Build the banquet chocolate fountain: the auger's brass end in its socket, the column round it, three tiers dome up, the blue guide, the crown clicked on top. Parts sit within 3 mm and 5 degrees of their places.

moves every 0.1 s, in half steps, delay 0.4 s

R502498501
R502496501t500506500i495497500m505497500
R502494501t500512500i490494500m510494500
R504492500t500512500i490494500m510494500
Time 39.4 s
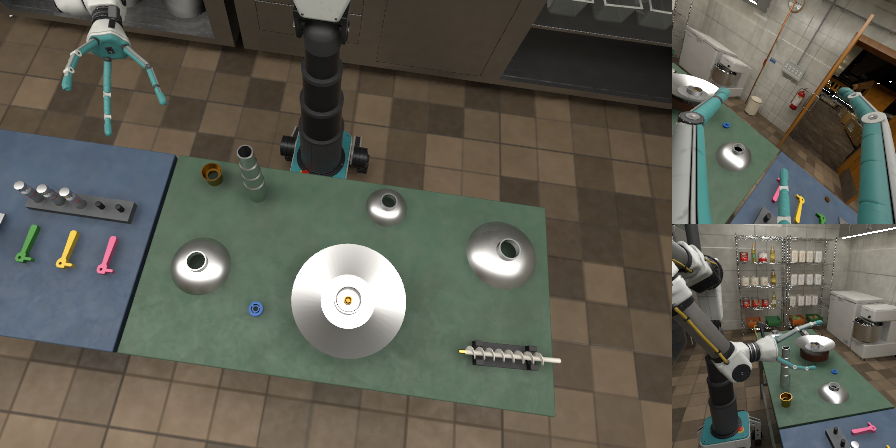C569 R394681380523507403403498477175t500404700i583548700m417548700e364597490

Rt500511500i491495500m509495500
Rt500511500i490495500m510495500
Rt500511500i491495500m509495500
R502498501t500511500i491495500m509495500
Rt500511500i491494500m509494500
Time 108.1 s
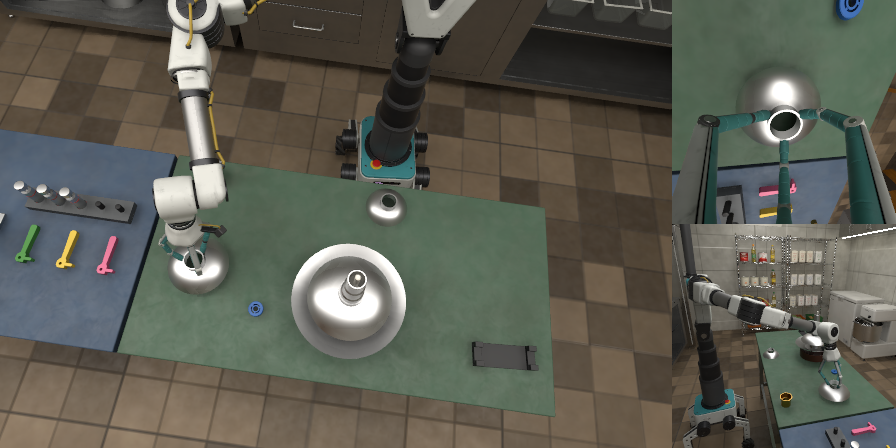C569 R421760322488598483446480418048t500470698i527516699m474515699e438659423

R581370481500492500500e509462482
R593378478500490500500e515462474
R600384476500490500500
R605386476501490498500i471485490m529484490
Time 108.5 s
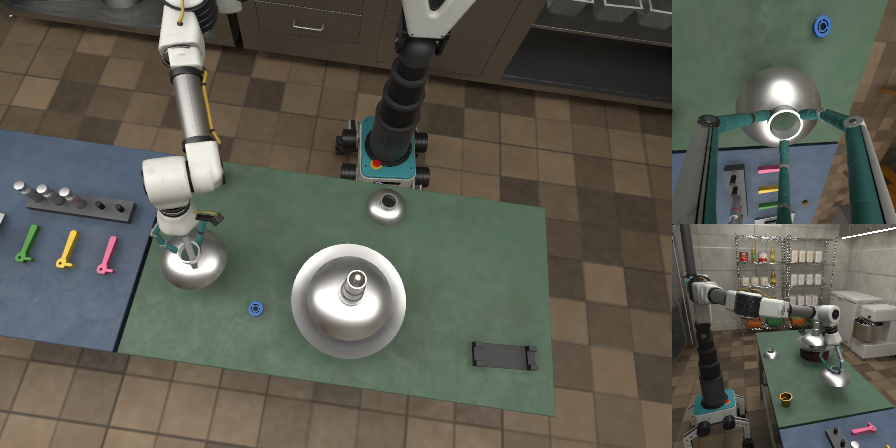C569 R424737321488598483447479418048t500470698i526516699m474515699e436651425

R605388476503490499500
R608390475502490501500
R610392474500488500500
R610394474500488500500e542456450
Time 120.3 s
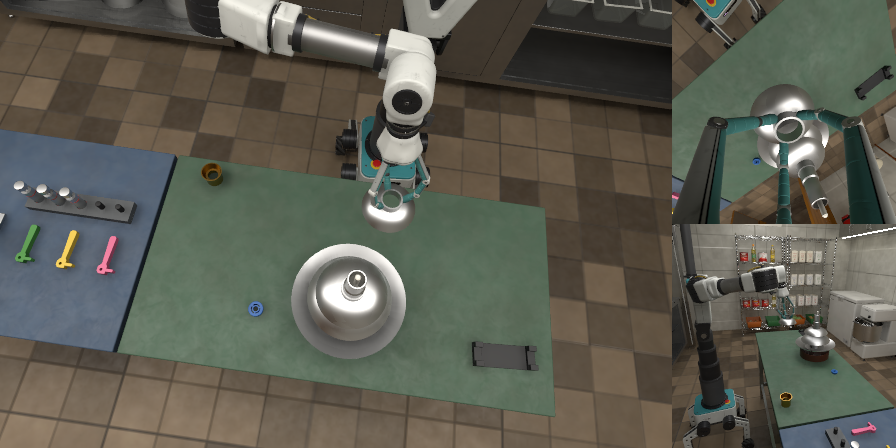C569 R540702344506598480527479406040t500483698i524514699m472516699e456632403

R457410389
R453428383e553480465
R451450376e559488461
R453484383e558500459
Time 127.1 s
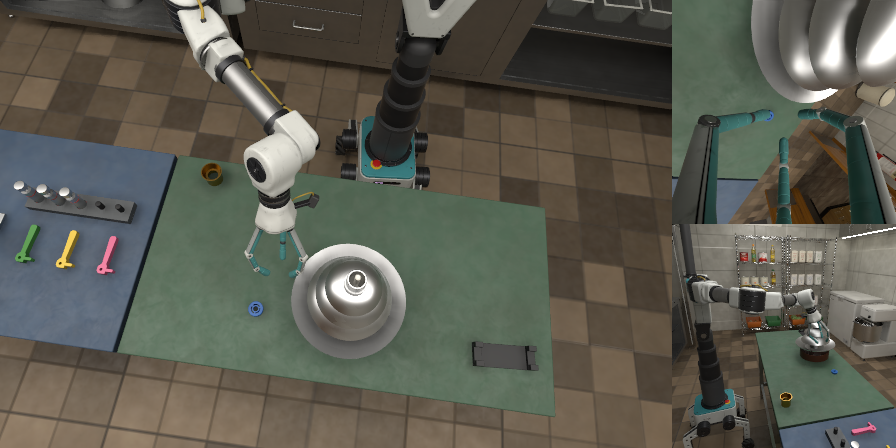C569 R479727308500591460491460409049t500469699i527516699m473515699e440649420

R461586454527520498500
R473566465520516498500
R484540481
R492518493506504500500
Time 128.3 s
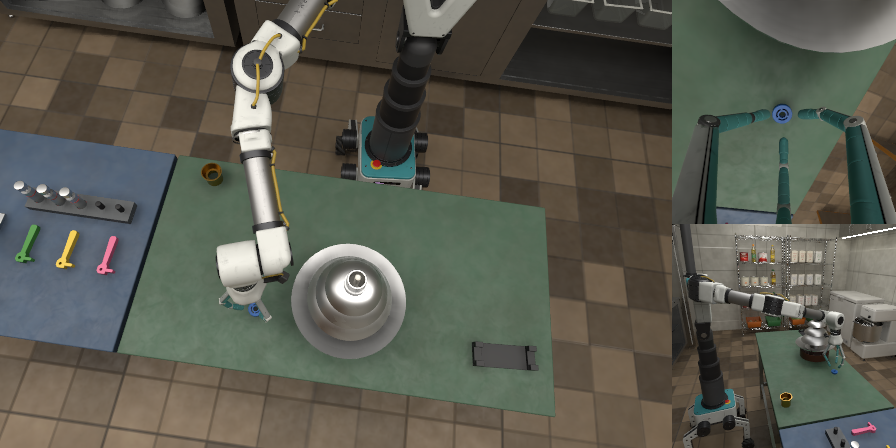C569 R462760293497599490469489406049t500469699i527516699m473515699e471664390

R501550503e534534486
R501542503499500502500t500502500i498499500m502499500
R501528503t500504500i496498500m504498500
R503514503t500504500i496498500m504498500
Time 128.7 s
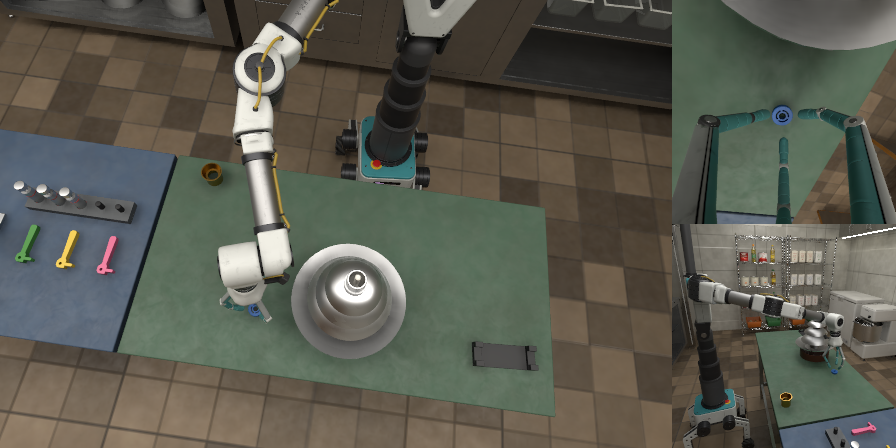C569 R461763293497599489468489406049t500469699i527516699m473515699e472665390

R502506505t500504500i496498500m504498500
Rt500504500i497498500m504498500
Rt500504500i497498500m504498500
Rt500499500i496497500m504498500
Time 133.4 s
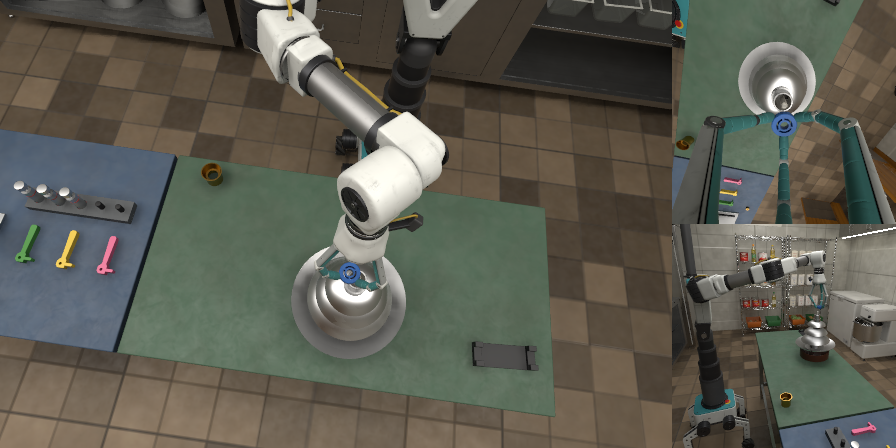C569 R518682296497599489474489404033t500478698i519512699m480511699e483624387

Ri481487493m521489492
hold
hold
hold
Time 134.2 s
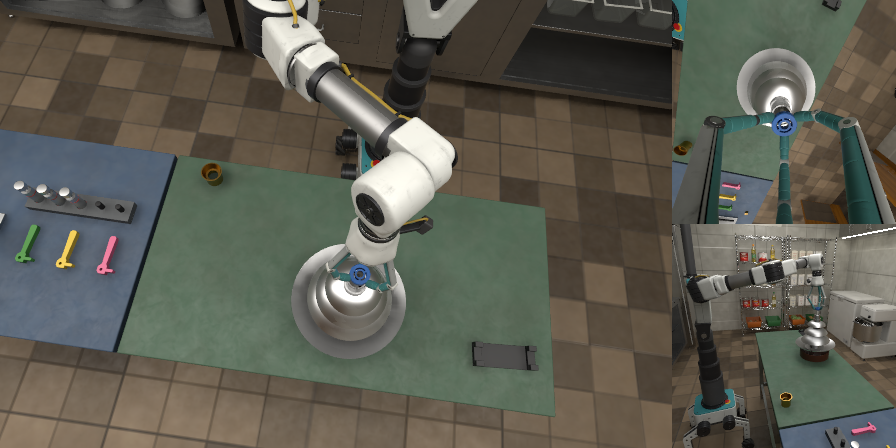C569 R521686296497599489474489404033t500477698i520511699m481512699e483626386

hold
R501506503
R501516503e497504501
R501524503
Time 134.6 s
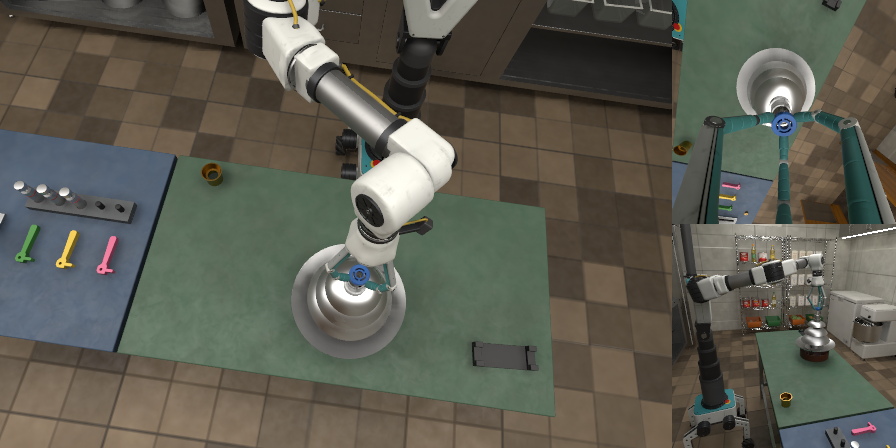C569 R521686295497599489474489404033t500477698i519512699m480511699e483626386

R503526503i481488493m521489492
R503526503
R502528505
R501526503
R501524503m520488493
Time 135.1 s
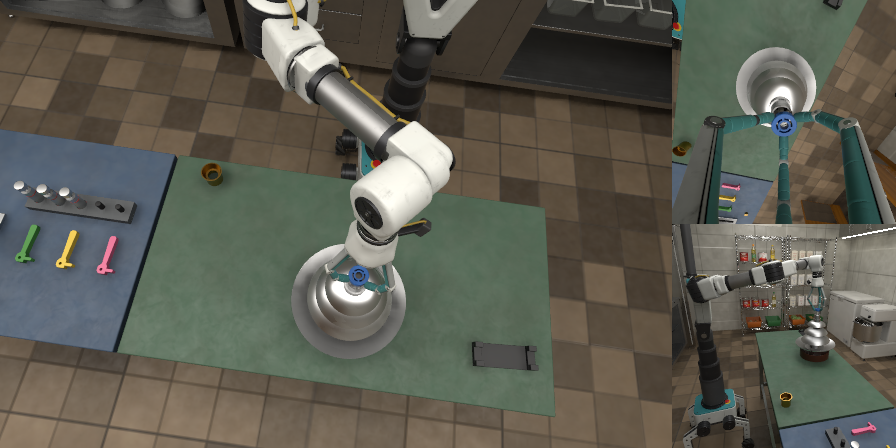C569 R520688295497599489474489404033t500477698i519512699m480511699e483626386

hold
R503508503
hold
hold
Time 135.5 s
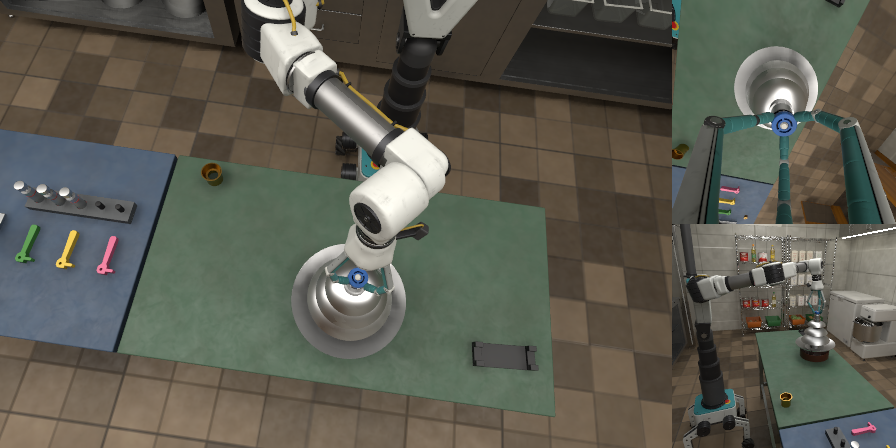C569 R521692296497599489474489404033t500477698i520511699m481511699e482628386

hold
R502498501t500507498i490494497m510494497
Rt500501500i500500501m500500501
R502496501t500499500i501501500m499500500
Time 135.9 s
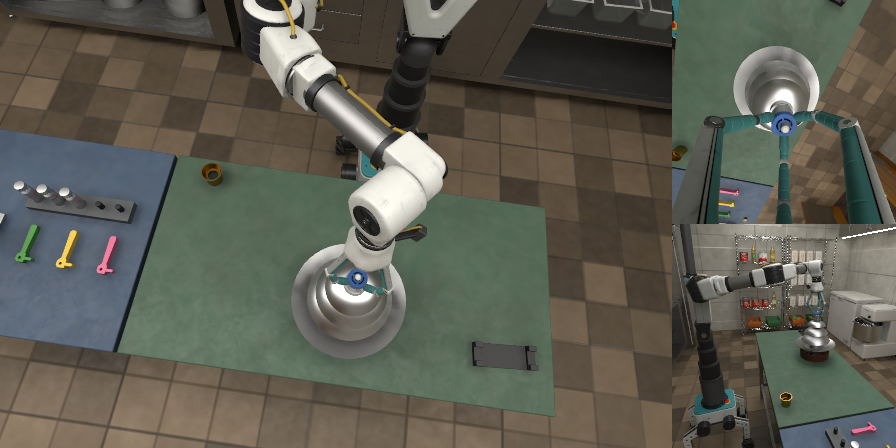C569 R521695296497599489474489404033t500477698i520511699m481511699e481629386

Rt500499500i501501500m499501500
Rt500498500i501501499m499501499
Rt500498500i502501500m498501500
Rt500491500i507504500m492505500
Rt500485500i512507500m487507500
Ri511506500m489507500
hold
R503496503t500499501
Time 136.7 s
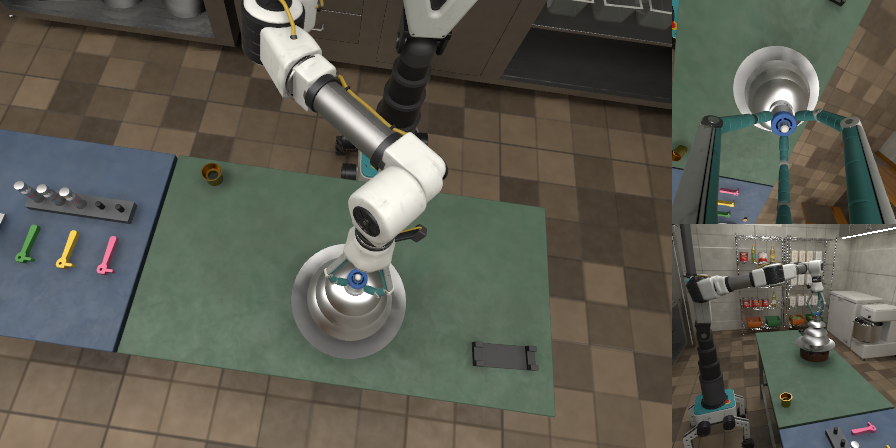C569 R521695296497599489474489404039t500474699i522513699m478513699e482629386

R502480505
R503460510498500499500t500499500i502501500m498501500
R499436517490500503500t500499500
R494422526482502506500
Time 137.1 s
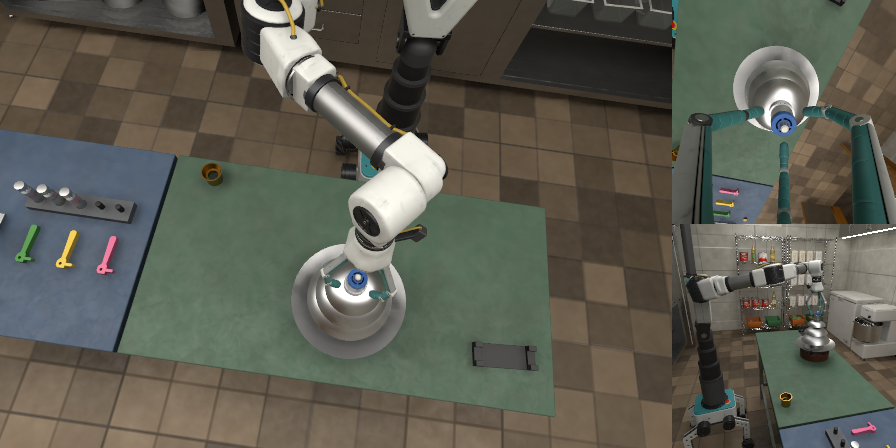C569 R521695296497599489474489404068t500459699i534520699m466520699e481629386

R482430538469504511500e430468549
R469452550462508515500e408474566
R445486571459512516500
R428516587462514515500
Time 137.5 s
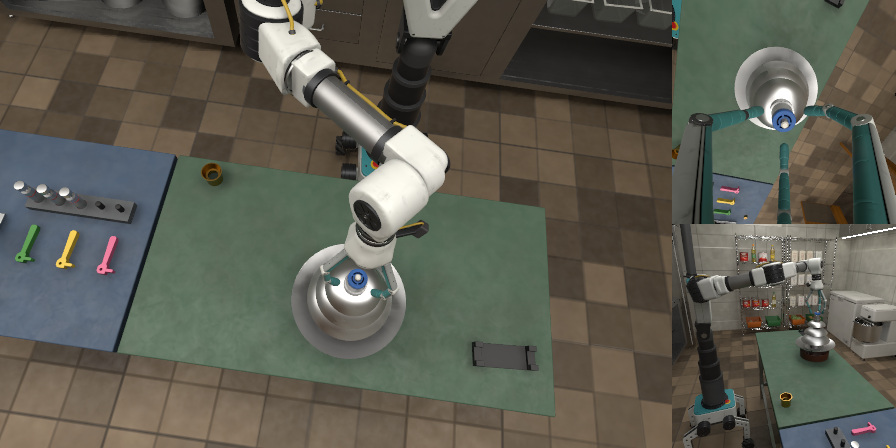C569 R521690296497599488474488404071t500458699i536521699m464521699e480627387

R414538599468516511500
R411550602475518507500
R409560601482518506500
R410566597490518504500
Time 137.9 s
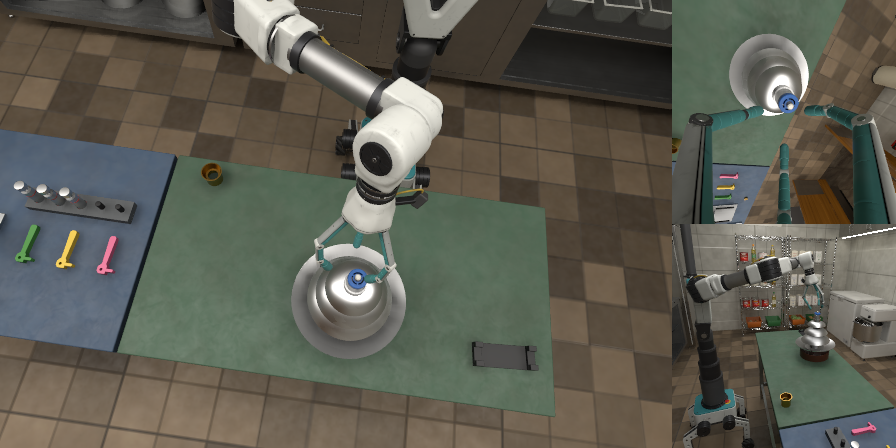C569 R515681301489595470472469409072t500458700i537521699m464522699e468623396

R409570595495518502500e422550596
R409572595497516501500e429548600
R410572593498516499500
R410574593498516499500
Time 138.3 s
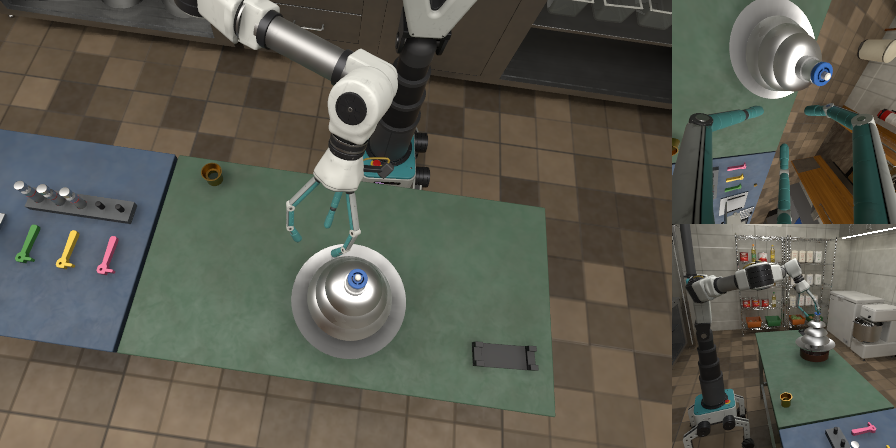C569 R502687314482589458467454418072t500458700i537521699m464522699e449629411

R411574591501518498500
R411576591503518497500
R412576589503518497500
R412578589503516497500
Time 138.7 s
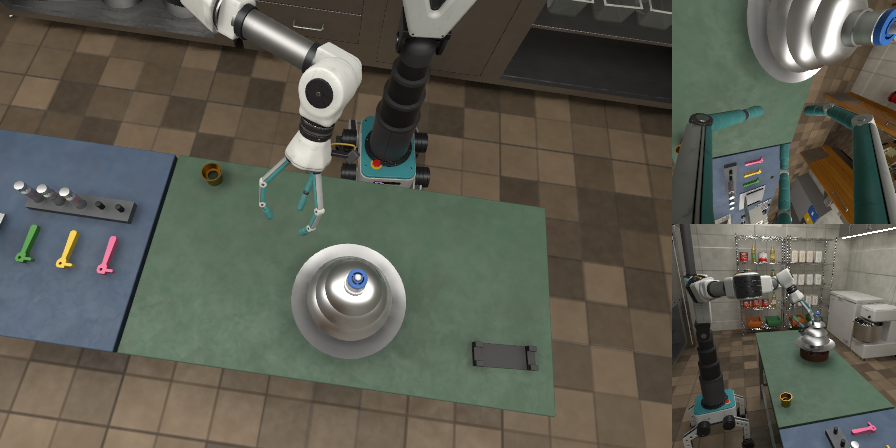C569 R485699330476587456459450423072t500458700i537521699m464522699e437636426

R412580589506516496500
R412580589506516496500
R412580589507516494500
R411580587506516496500
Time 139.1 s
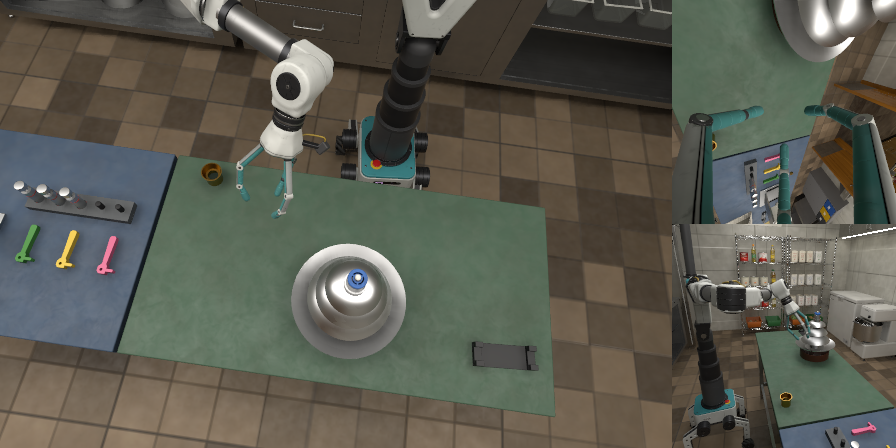C569 R470712344474587459451451427072t500458700i537521699m464522699e429645443

R411580587507516494500
R411580587509516495500
R411580587509516495500e507518594
R413580585509516495500
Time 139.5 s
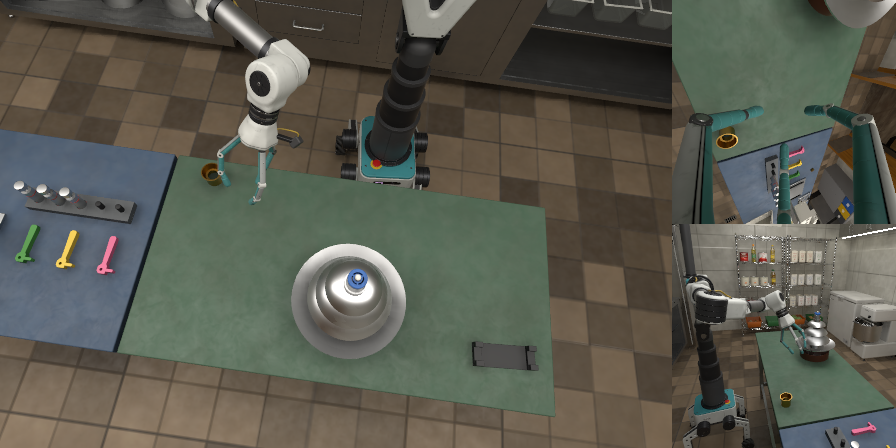C569 R455725358473589464444455431072t500458700i537521699m464522699e425651460

R421574578507514494500
R431566569507512494500
R440556562506512496500
R448548552506510496500
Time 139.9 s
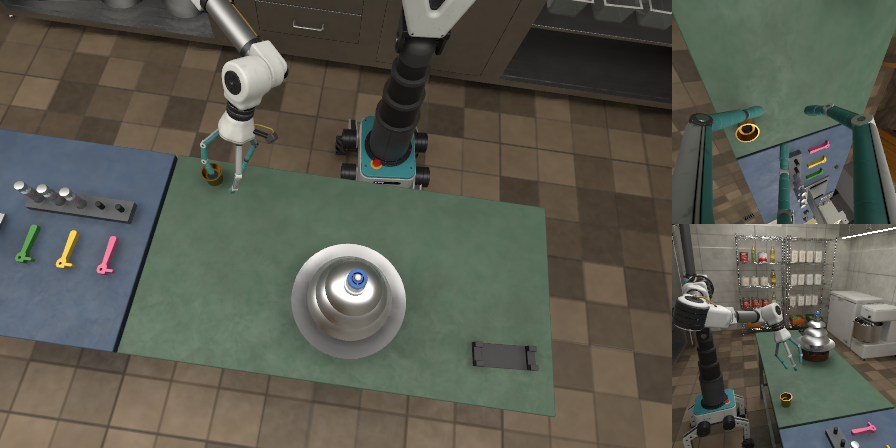C569 R441738372473591470437459434072t500458700i537521699m464522699e425654476

R464534539
hold
R494504510
hold
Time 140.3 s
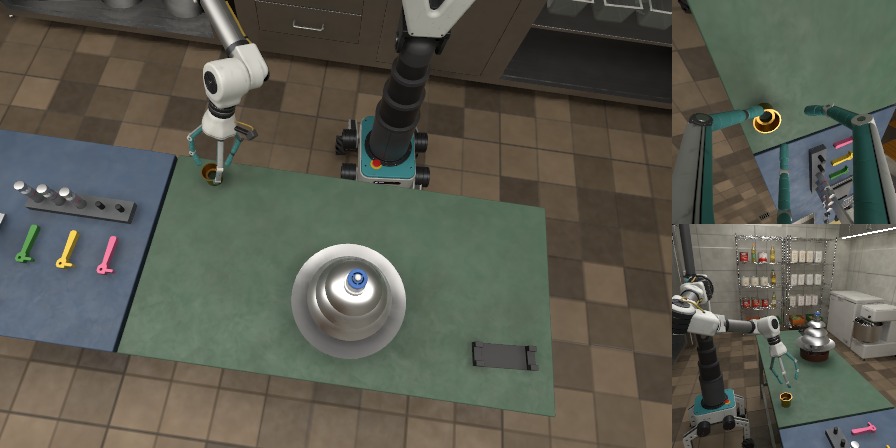C569 R429750383474593475431464437072t500458700i537521699m464522699e426656486

hold
hold
hold
hold
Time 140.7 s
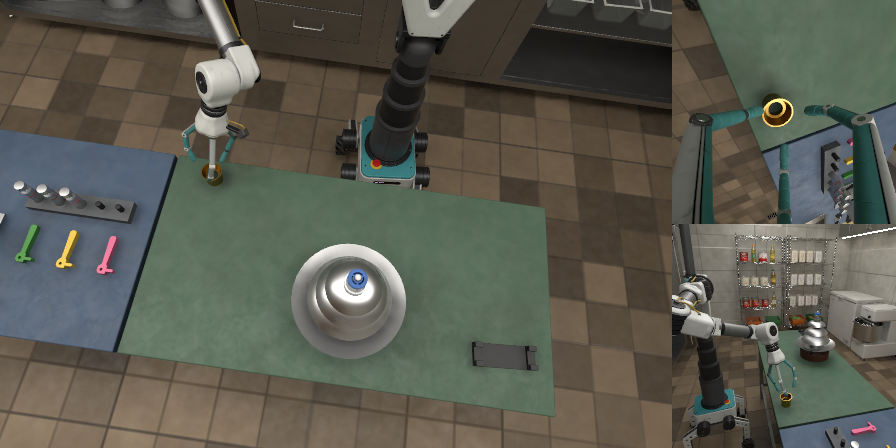C569 R424754388474594478429466439072t500458700i537521699m464522699e427656490

R503498499
hold
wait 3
R503514503
R503534503
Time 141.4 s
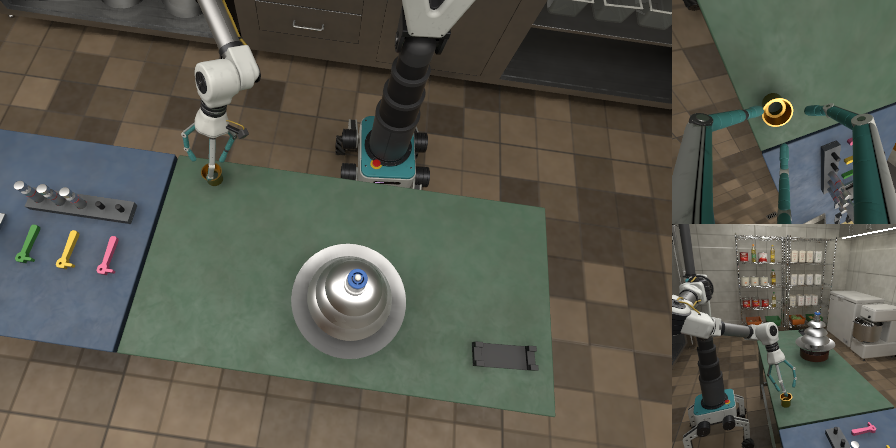C569 R424754388474594478429466439072t500458700i537521699m464522699e427656489

R503554503
R501564503e492486467
R501564503497500501500e493486460
R501558503t500503500i498499500m502498500
R502540501t500505500i496498500m504497500
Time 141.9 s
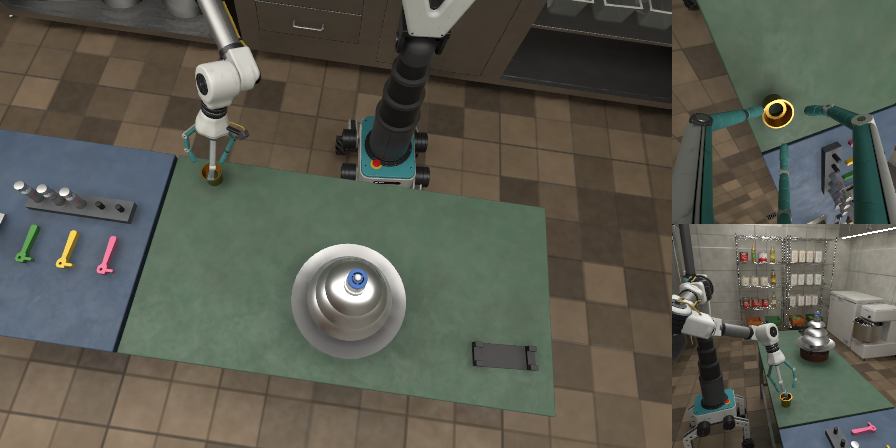C569 R424757388474594478429466439072t500458700i537521699m464522699e426655488

R502522501t500505500
R502508501t500505500i496498500m504498500
R503502503t500505500i496498500m504498500
Rt500505500m504498500
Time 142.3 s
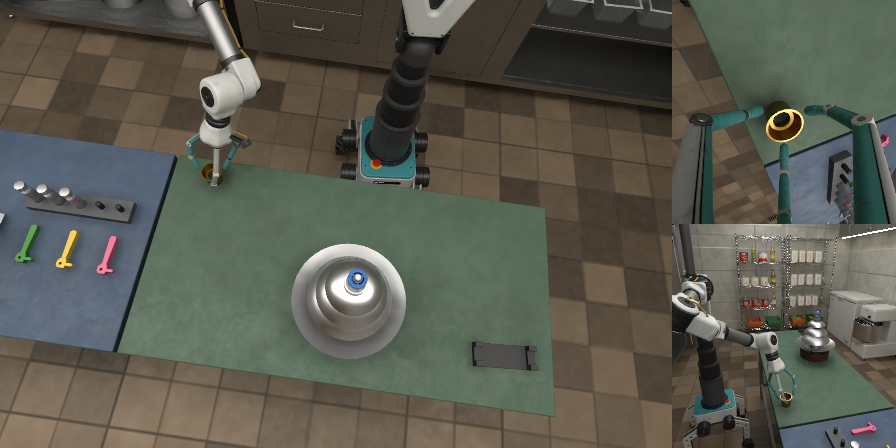C569 R424767388474594478429466439071t500459700i536521699m464521699e425654483

Rt500505500i496498500m504498500
Rt500505500i496498500m504498500
Rt500505500i496498500m504498500
Rt500499500i496498500m504498500
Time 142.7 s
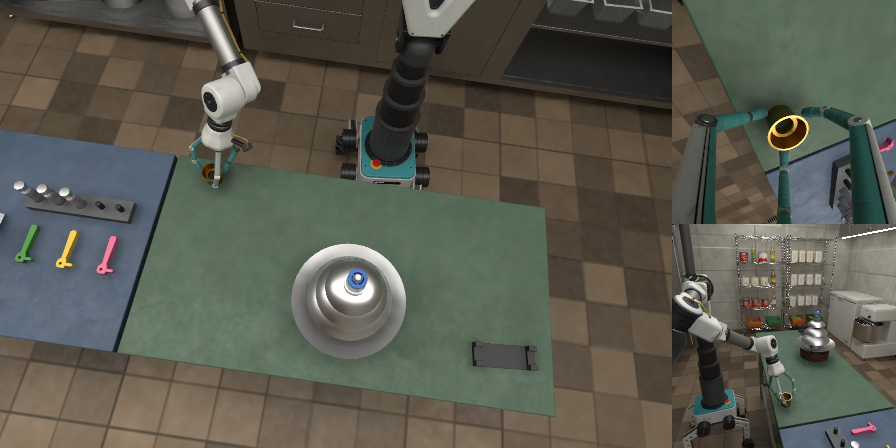C569 R424770388474594477429465439058t500466700i531518699m469518699e425654481

Ri496498500m504498500
Rt500506499i494496499m506496499
Rt500518496i483490495m517490495
Rt500526492i472484489m528484489
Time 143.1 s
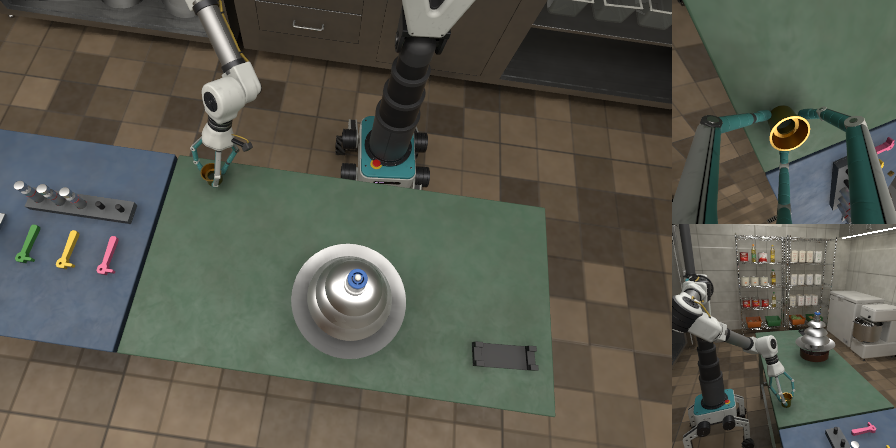C569 R424770388474594477429465439047t500471700i526516699m474515699e425654481

Rt500525492i469482488m531482488
hold
Ri469482488
hold
hold
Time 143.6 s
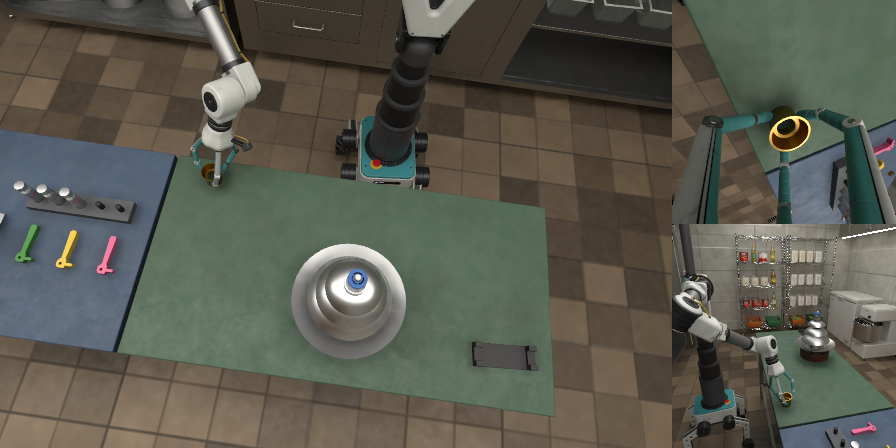C569 R424770388474594477429465439042t500475699i524515699m476515699e425654481

R502486501
R502472501
R502446501
R504420502
R508392497
R515372489500498500500i469483488m531483488e506498539
R530364475500496500500e501502520
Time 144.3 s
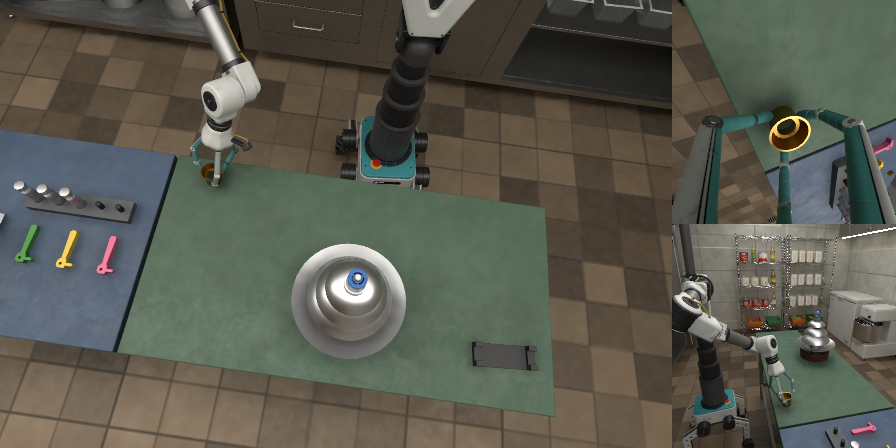C569 R424769388474594477429465439042t500475699i524515699m476515699e425653482

R546366461503492499500e500504496
R561378445502490501500
R573390433502486501500
R583402424502484501500
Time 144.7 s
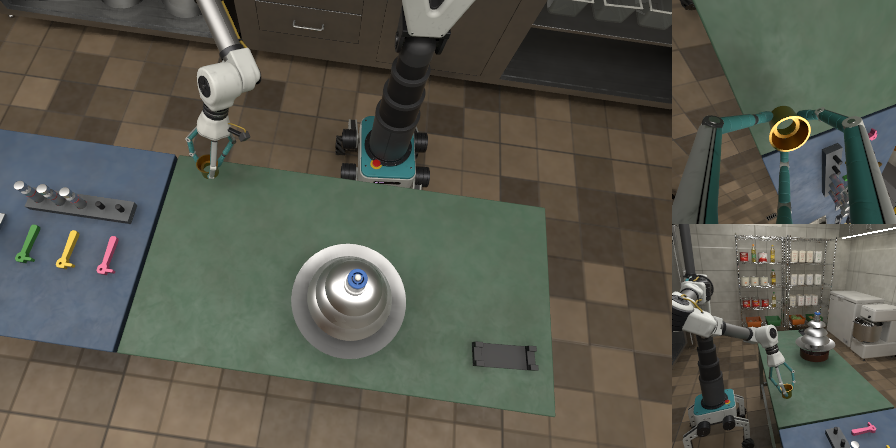C569 R424755388474594477429465439042t500475699i524515699m476515699e426652488

R587408419503484499500
R592412419503484499500
R592414417500484500500
R593414415500482500500
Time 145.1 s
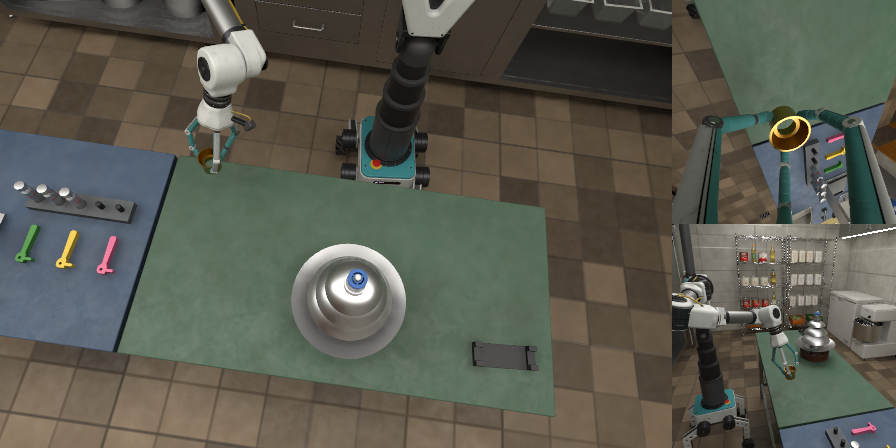C569 R432735380475594476432465435042t500475699i524515699m476515699e426653484

R593416415500482500500t500522493i468484488m532483488
R594418413501482498500
R594420413501482498500
R594420413500482500500e529466391
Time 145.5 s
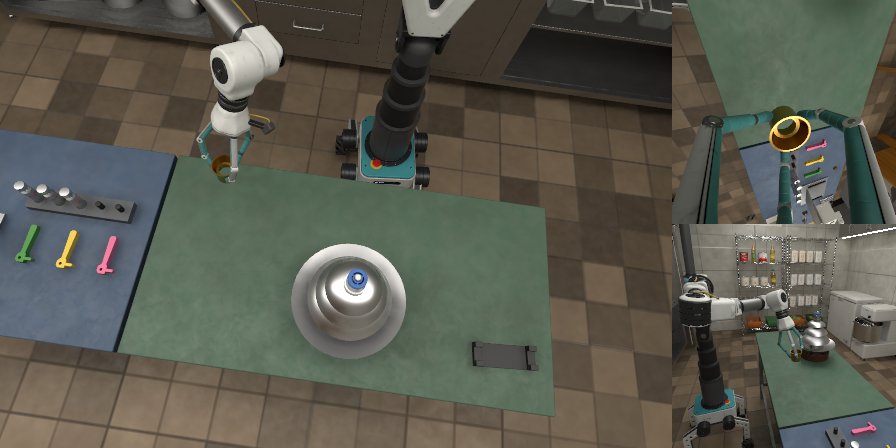C569 R444723368477594475437466430042t500475699i524515699m476515699e425651468

R596422414500482500500e537458390
R596424412500482500500
R596426412500484500500
R597430410500484500500
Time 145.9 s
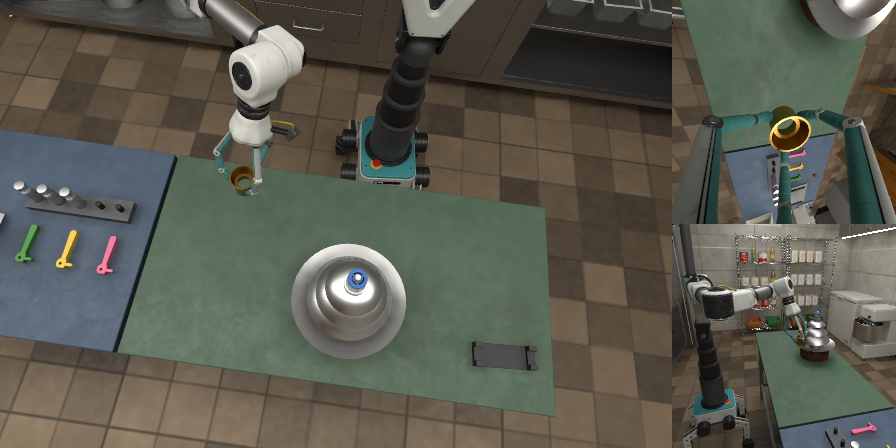C569 R461709353481594473445467423042t500475698i524516699m476515699e427647450

R599432411500482500500
R600434409498482499500
R602438408498482499500
R601444405498482499500e579464407
